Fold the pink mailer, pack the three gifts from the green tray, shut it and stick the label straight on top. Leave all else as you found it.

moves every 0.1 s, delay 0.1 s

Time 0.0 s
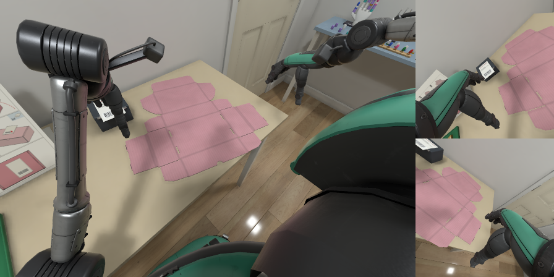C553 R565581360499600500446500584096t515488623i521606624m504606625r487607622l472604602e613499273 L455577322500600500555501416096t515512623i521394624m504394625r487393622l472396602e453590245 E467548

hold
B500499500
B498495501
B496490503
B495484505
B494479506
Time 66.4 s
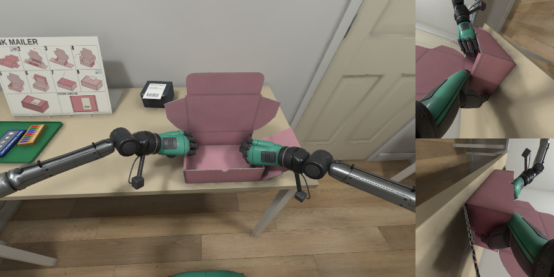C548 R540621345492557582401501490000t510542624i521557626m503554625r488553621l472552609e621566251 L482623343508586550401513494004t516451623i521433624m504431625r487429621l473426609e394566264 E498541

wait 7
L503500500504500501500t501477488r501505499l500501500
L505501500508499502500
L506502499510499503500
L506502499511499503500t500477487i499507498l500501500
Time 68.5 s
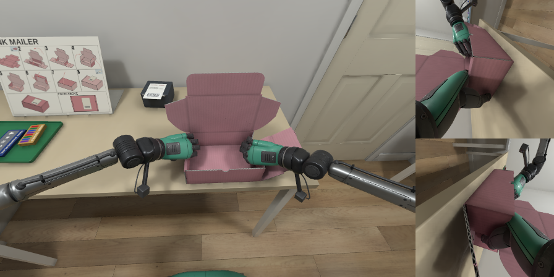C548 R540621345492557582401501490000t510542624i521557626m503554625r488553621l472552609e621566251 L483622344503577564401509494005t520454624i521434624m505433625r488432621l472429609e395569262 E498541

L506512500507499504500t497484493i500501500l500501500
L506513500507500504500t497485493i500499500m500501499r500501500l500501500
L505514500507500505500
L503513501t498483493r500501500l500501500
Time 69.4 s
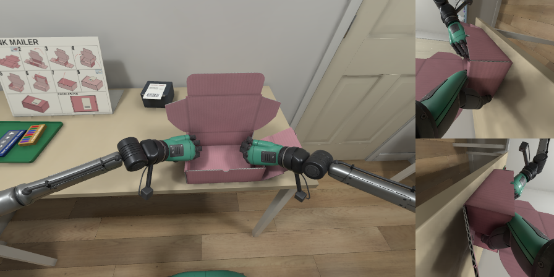C548 R540621346492557582401501490000t510541624i521557626m503554625r488553621l472551609e621566252 L484622344499575566400505493010t519458625i521433624m505434624r488434621l472431609e396572262 E498541

hold
hold
hold
Lt498484494
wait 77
L501511501501500499500
L500509500497500497500t499476489i500504499m500502499r500501500l500501500
L500506500494500496500t501468484i500508498m500505498
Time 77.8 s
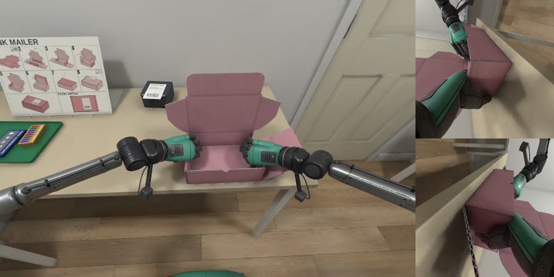C548 R540621346492557582401501490000t510541624i521557626m503554625r488553621l472551609e621566252 L484623343500577564400506493010t517458625i521433624m505434625r488434621l472431609e396571262 E498541

L500503500493500495500t503468483i500508498
L500501500493500494500t504467484m500505499r500504499l500502500
L501499499493500493500i499506499
L501499499495500495500t505469484m500505498
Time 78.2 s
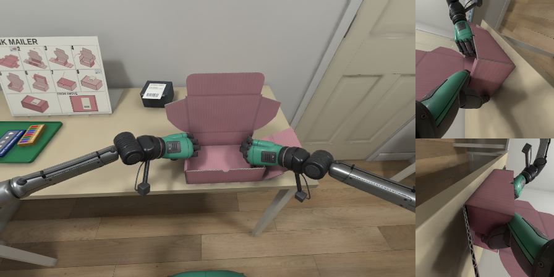C548 R540621345492557582401501490000t510541624i521557626m503554625r488553621l472551609e621566251 L483623342503583556401510491005t515455624i521436623m504435624r488433621l472431609e395569263 E498541

L502499500i500507498m500506498
hold
hold
L502500501499500499500
hold
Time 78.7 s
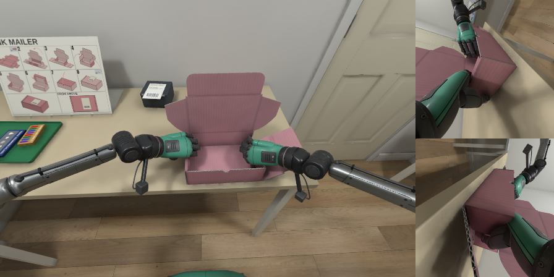C548 R540621345492557582401501490000t510541624i521557626m503554625r488553621l472551609e621566251 L483622342506585553401513491004t515455624i521436624m504435624r487433621l473431609e394568263 E498541

hold
Ll499503500
hold
Ll499502500
Lt506469484
hold
L502500500500499499500
L502502500503499501500
L503503499506499502500
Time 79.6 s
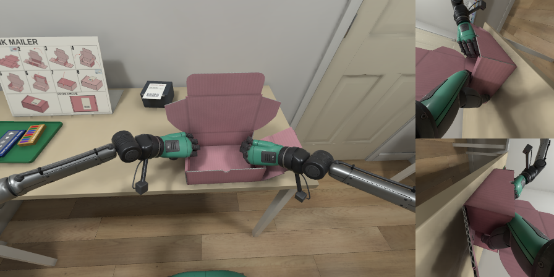C548 R540621345492557582401501490000t510541624i521557626m503554625r488553621l472551609e621566251 L483622342506584553401513491004t515455624i521436624m504435624r487433621l473431610e394568263 E498541

L504503499507498503500t506470484
L504503498508498503500
L504504498508498504500
L504505498509499504500r500506498
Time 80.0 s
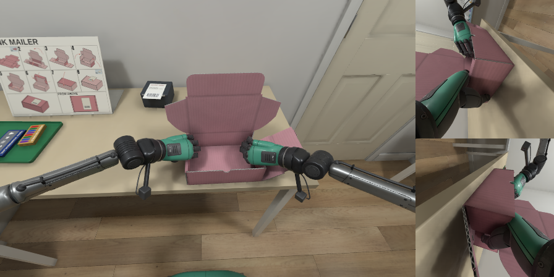C548 R540621345492557582401501490000t510541624i521557626m503554625r488553621l472551609e621566251 L484623342502580560401510490004t516455624i521436624m504434624r487433622l472431610e394570261 E498541

L505507498508499503500l500501500
L504508498506500502500t503469484r500504499
L504508499505501501500t503468483i499506498m500504498l501499500
L504509499505501502500t502468483r501502499
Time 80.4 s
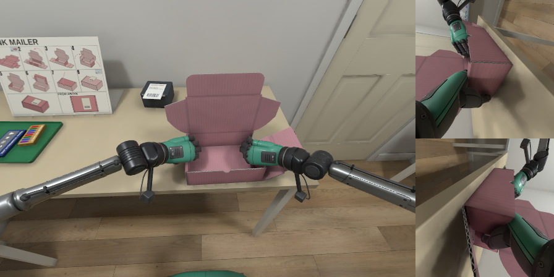C548 R540621345492557582401501490000t510541624i521557626m503554625r488553621l472552609e621566251 L484622342498576565401506489005t517456625i521437623m504436624r487434621l472432610e395573259 E498541

hold
Ll500501499
Lr500503499
hold
Ll500501500
hold
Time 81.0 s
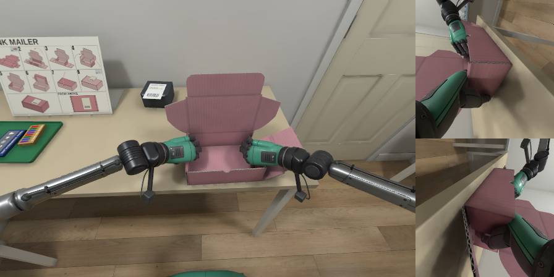C548 R540621345492557582401501490000t510541624i521557626m503554625r488553621l472551609e621566251 L484623342497576565401505489004t517456625i521437623m504436624r488434621l473433609e396573260 E498541

hold
L504510498506501501500
L504511498507500501500
L504511497507500501500
L504512497508500501500
L504512497
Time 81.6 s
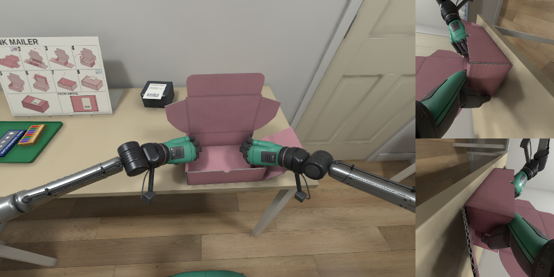C548 R540621345492557582401501490000t510541624i521557626m503554625r488553621l472552609e621566251 L484622342496575566401506488005t517456625i521437623m504435624r488434621l473433609e396574259 E498541

hold
hold
Lt502472486i500503499m500503499
L504513497508502501500t502474488i500502499m500502499r500502500l500499500
Lt501476489i500501500
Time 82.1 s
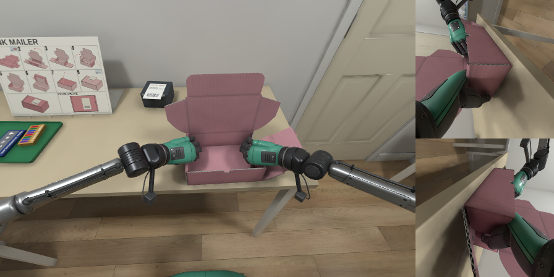C548 R540621345492557582401501490000t510541624i521557626m503554625r488553621l472552609e621566251 L484622341496575566401506487005t516456625i521437623m504435624r488434621l473433609e396574259 E498541

Lt501477490i499500500m500501499
Lt501478490i500499500r500501500
L503513497t501479491
Lm500501500r500500499
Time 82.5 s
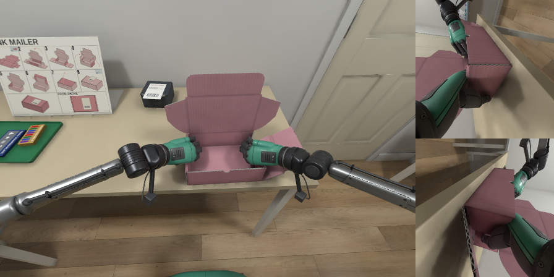C548 R540621345492557582401501490000t510541624i521557626m503554625r488553621l472552609e621566251 L484622341496574567401506487007t516457625i521436623m504435624r487434622l473432609e396574258 E498541

Lt501479491i500499500
hold
Lt501480492r500501500
hold
L502513498508501501500
L502514498509501502500
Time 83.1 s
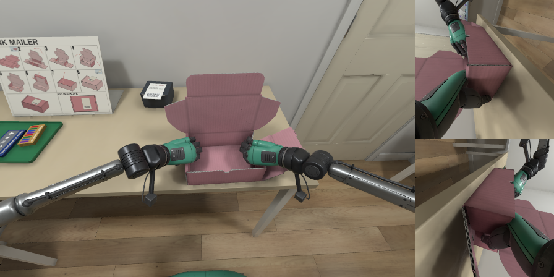C548 R540621345492557582401501490000t510541624i521557626m503554625r488553621l472552609e621566251 L484622341496574567401506487008t516458625i521435623m504435624r487435621l473432609e396575258 E498541

L502514498510501502500
L501515499510501502500
hold
hold
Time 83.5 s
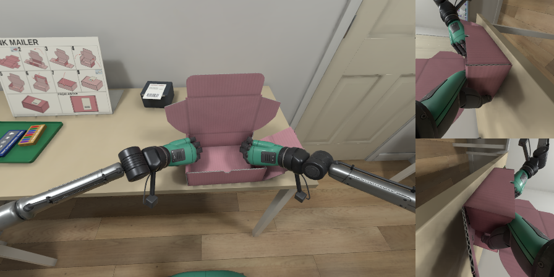C548 R540621345492557582401501490000t510541624i521557626m503554625r488553621l472552609e621566252 L485622341495571570401506487008t518458625i521435623m504436624r487435621l473432609e396576257 E498541

hold
hold
L500513500503502499500t499476490i500502500r500501500
L499510500499502496500t501467483i500507498m500504498r500502500l500501500
L499507500496502495500t502466482
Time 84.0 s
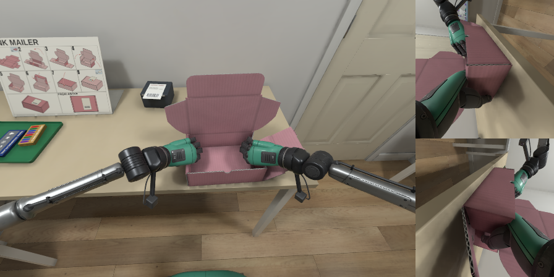C548 R540621345492557582401501490000t510541624i521557626m503554625r488553621l472552609e621566252 L485622341496573568401506487008t517458625i521435623m504436624r487435621l473432609e396575258 E498541

L499503500495502494500t503464482i500506498m500505498r501504499
L498502500494503492500t505465483m500504499
L498502501494503491500r501505499
L498503501493503491500t506466483e494483506
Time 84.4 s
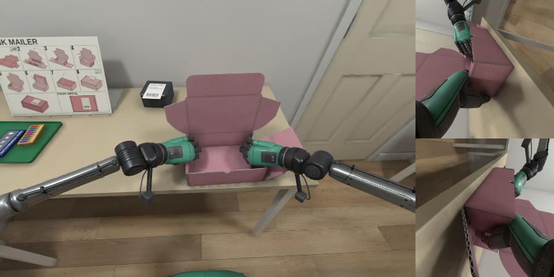C548 R540621345492557582401501490000t510542624i521557626m503554625r488553621l472552609e621566251 L484623340502580560402512487005t514456625i521438623m504436624r488434622l473432609e394572259 E498541

L498503501493502492500m500506498r500506498l499502500
L499502501495501495500t507467484i499507498
Ll498503500
Lt508467484r500506498
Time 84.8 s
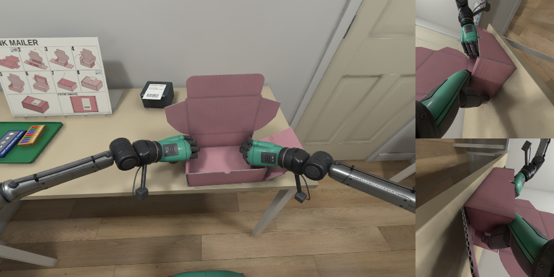C548 R540621345492557582401501490000t510542624i521557626m503554625r488553621l472552609e621566251 L484623340511583554403520489005t514455625i521437623m504435624r487432622l474429609e392567261 E498541

Ll498504500
Lt509468484
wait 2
L500503501501498499500t510468484l498505500
L500504500504498500500
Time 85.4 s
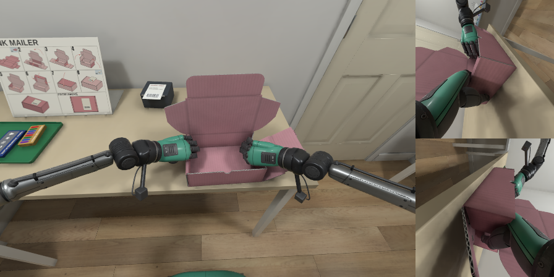C548 R540621345492557582401501490000t510542624i521557626m503554625r488553621l472552609e621566251 L484623340511583554403520489005t514455625i520436624m504434624r487432621l473429609e392566261 E498541

L500505500506498501500
L500505499506497501500
L501506499506497501500l499506499
L501506499507498501500
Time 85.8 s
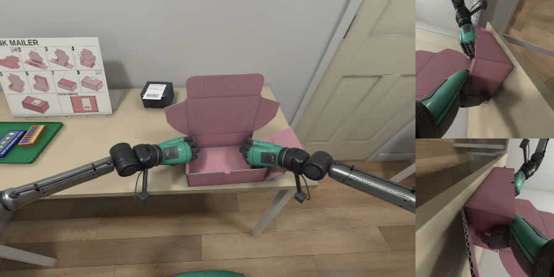C548 R540621345492557582401501490000t510542624i521557626m503554625r488553621l472552609e621566251 L484623340508579560403519488005t515455625i520436624m504434624r487432622l472429610e392569259 E498541

hold
L500507500505499500500t509467483
hold
L500507501
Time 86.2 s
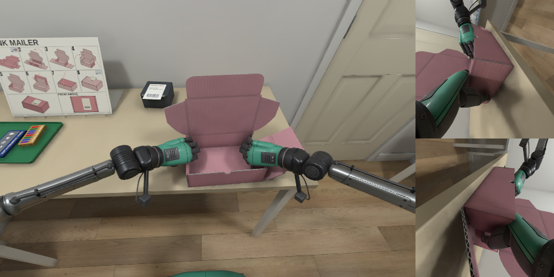C548 R540621345492557582401501490000t510542624i521557626m503554625r488553621l472552609e621566251 L484623340507578562403519487005t515455625i520437623m504434624r487432622l472429609e393571257 E498541

Lt510467483
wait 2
L501508500506499501500
L501509499507498502500
L500511499508498502500t504466483i500507498r501504499l500504500
L500512498508498502500
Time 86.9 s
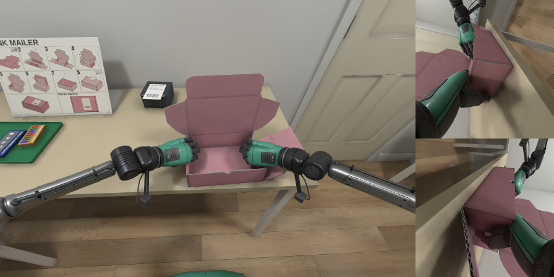C548 R540621345492557582401501490000t510542624i521557626m503554625r488553621l472552609e621566251 L484623340506577563403518487005t516455625i520437623m504434624r487432622l472429609e393572257 E498541

hold
Ll500504500
L500512500507500502500
Ll500503499
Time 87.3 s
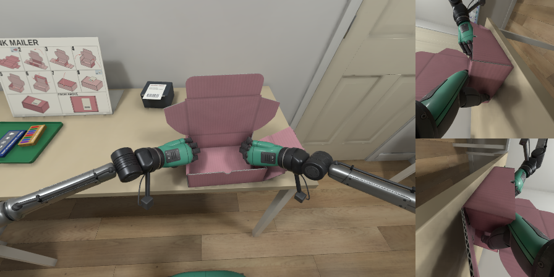C548 R540621345492557582401501489000t510542624i521557626m503554625r488553621l472552609e621566252 L484623339504577564403518485005t515455625i521436624m504434625r488431622l472428610e393573256 E498541

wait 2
L501510500506500503500
L502507500504501505500
L503505500502501506500
L503502500501500506500t503475488i500506498m500505498r500504499l500502500
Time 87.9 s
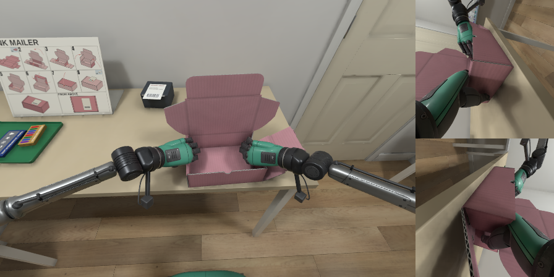C548 R540621345492557582401501489000t510542624i521557626m503554625r488553621l472552609e621566251 L484623339503578562402515486004t514454625i521436624m504434625r488431622l472429609e394573257 E498541

L504501500501500505500t501492497i500502499m500502499r500501500l501500500
L505499502500500505500t500501500i500501500m500499500r500499500l500498500
L505498503499500506500t500502500i500499500r500498500l500497500
L505497503498500506500i500498500m500498500r500497500l499497500
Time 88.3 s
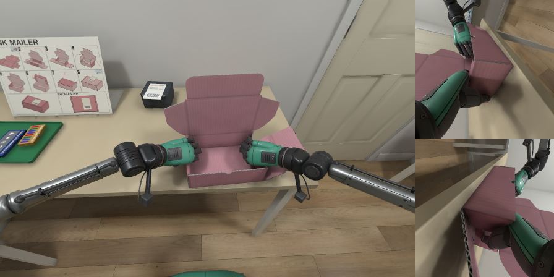C548 R540621345492556582401501489000t510542624i521557626m503554625r488553621l472552609e621566251 L484623339500580561401510486006t515455625i521435624m504434624r488432622l473429609e394572259 E498541

L503497502t500500499i500497500m500497500r500496500l500497500
Lt500504498i500494501m500494501r500494500l500494500
Lt500510497i500493501r500496500l500496500
Lt500514497i500495501m500498500r500499500l500499500
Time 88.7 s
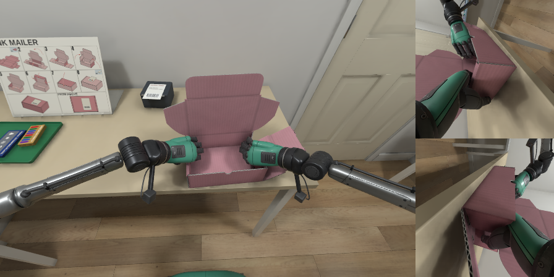C548 R540621345492557582401501489000t510542624i521557626m503554625r488553621l472552609e621566251 L485622339495581559401504486016t515461625i521432624m504430625r488427622l472424609e396572261 E498541

Lt500510500i500499501m500501500r500503500l500503500
Lt500504501i500501500m500503500r500504500l500504500
Lt500499501i500503500m500504500r500505500l500505500
Li500504500m500504500r500504500l500505500
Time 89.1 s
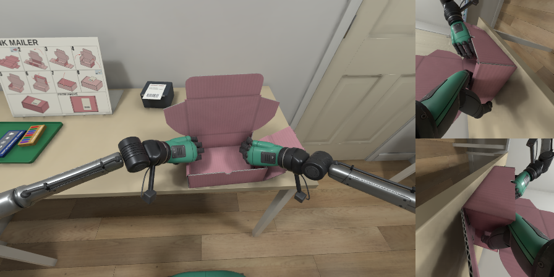C548 R540621345492557582401501489000t510542624i521557626m503554625r488553621l472552609e621566251 L485622339495581559401504486030t515473624i521428625m504429625r488428622l472425609e396572261 E498541

Li500504500m500504500r500504500l500505500
Li500504500m500503500r500504500l500504500
Li500503500
L499502501r500501500
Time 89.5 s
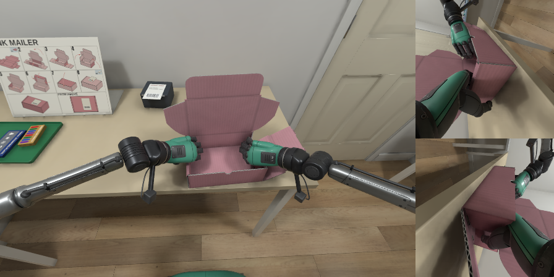C548 R540621345492557582401501489000t510542624i521557626m503554625r488553621l472552609e621566251 L485622339495581559401504486024t515472624i521432625m504434625r488433622l472431609e396572261 E498541

Li500501500
hold
hold
L502500501499499500500t500504500i500496500m500496500r500496500l500496500
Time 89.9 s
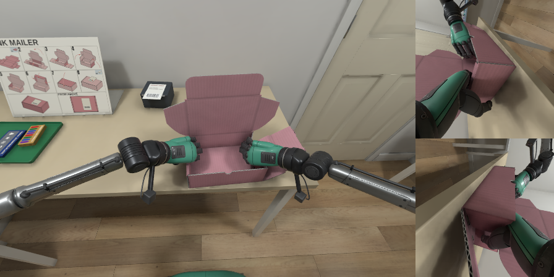C548 R540621345492557582401501489000t510542624i521557626m503554625r488553621l472552609e621566251 L485622339495581559401504486022t515472624i521434625m504434625r488434622l472432609e396572260 E498541

L503501500m500496500
L503501500500499500500i500497500l500497500
L503501500
hold
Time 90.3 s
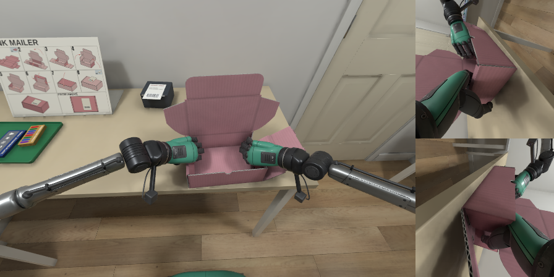C548 R540621345492557582401501489000t510542624i521557626m503554625r488553621l472552609e621566251 L486622338494581558401504485030t515475624i521430625m504430625r488430622l472428609e396573261 E498541

Lm500501500
hold
Li501502500
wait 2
Li500502500
hold
Li500503499
hold
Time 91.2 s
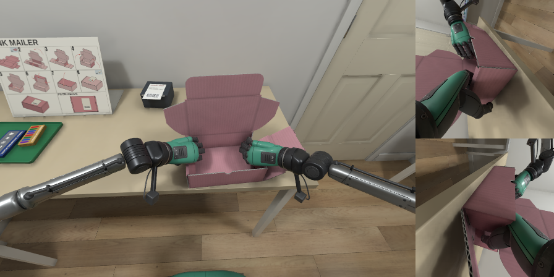C548 R540621345492557582401501489000t510542624i521557626m503554625r488553621l472552609e621566251 L486622338494581559401504485030t515476624i521430626m504431625r488430622l472428609e396573261 E498541

Lt500498501m500503500r500503500l500503500
L499502501498500497500t500496500i499500500m500505500r500506500l500505500
L497503501497500494500t500496500m500505500l500505500
L495503501497500493500t500495500m500500499r500506500l500505500
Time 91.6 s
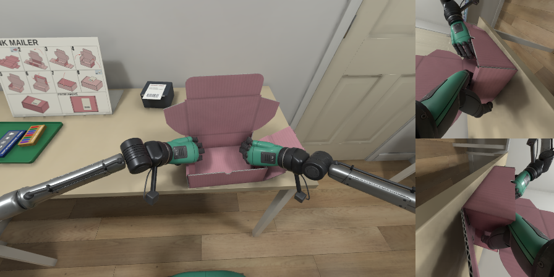C548 R540621345492557582401501489000t510542624i521557626m503554625r488553621l472552609e621566251 L486622338495581559401504485029t515475624i522431625m504432625r488432622l472430609e396573260 E498541

L495503501498500492500t500496500m500499499r500501500l500505500
L495503501497500492500t500496500m500498500l500505500
L495503502497500492500t500496500l501500500
L494503502497501493500t500496500l501500500
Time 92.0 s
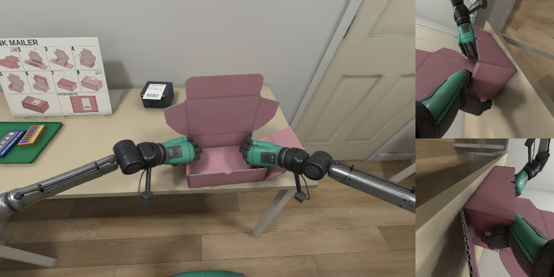C548 R540621345492557582401501489000t510542624i521557626m503554625r488553621l472552609e621566251 L485622338505583555402516485022t515469624i521430625m504433625r487434622l472434609e394572259 E498541

L493504502497500493500t500496500l500501500
L495503502498500495500t500496500r500501499l499501500
Lt500496500l499502500
Lt500496500l500502499
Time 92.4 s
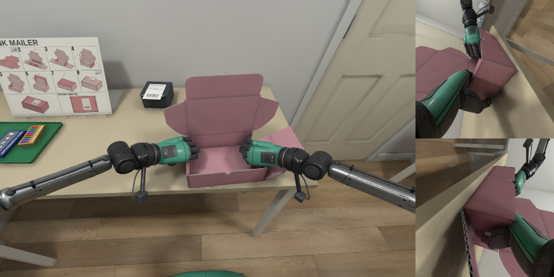C548 R540621345492557582401501489000t510542624i521557626m503554625r488553621l472552609e621566251 L484623338513584553404524486018t515464624i521430625m504432625r487433622l473429610e392569258 E498541

Lt500496500r500502499l500502499
Lt500496500l500502500
Lt500496500r500502499l499501500
Lt500493497i500505499m500504499l499501500
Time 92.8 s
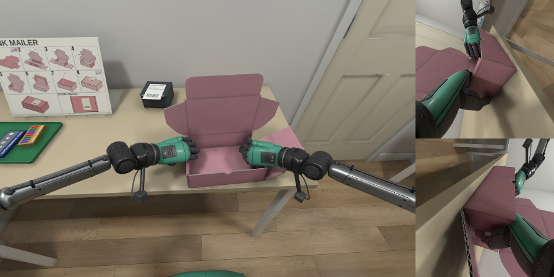C548 R540621345492557582401501489000t510542624i521557626m503554625r488553621l472552609e621566251 L484623338514584553404524486013t515459624i521430625m504432625r487432622l473428609e392569258 E498541

Lt502482492i500511498m501507498r501503499
Lt503473486i500516496m501510497r501505499
Lt504473485r501506498l500503500
Lm500510497
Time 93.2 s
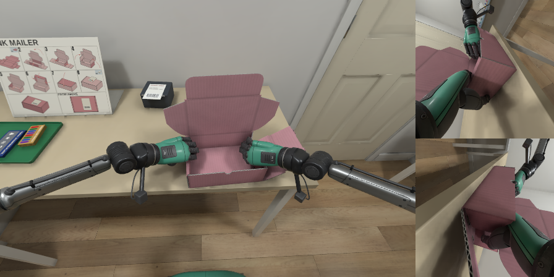C548 R540621345492557582401501489000t510542624i521557626m503554625r488553621l472552609e621566251 L484623338513584553404524486006t515455623i521436624m504434625r488431622l473426609e392569258 E498541

Lt504474486l500504500
hold
Lm500510496r500505499
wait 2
L499503502502498500500
L499504501505498501500
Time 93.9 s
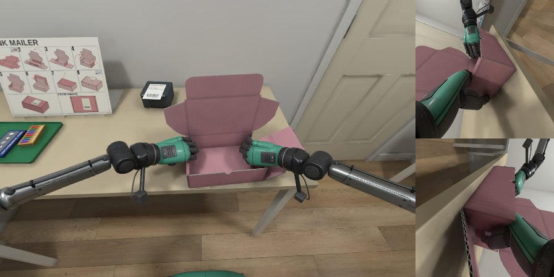C548 R540621345492557582401501489000t510542624i521557626m503554625r488553621l472552609e621566251 L484623338513584553404524486004t515455623i521437624m504434625r488431622l473427609e392569258 E498541

L499505501506498501500
L499505501507498501500
L499506501507498502500
L499507501507498502500
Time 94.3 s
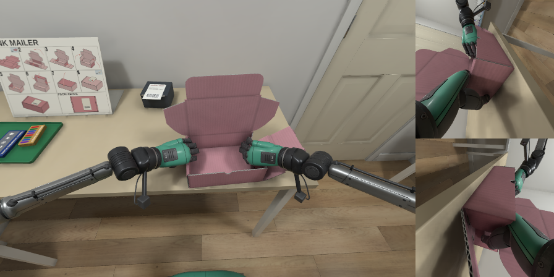C548 R540621345492557582401501489000t510542624i521557626m503554625r488553621l472552609e621566251 L484623338510579560404523486004t515455623i521437624m504434625r488431622l473427609e392572256 E498541

L499507501506498502500t504475487r500507498e502509492
Le501507494
hold
hold
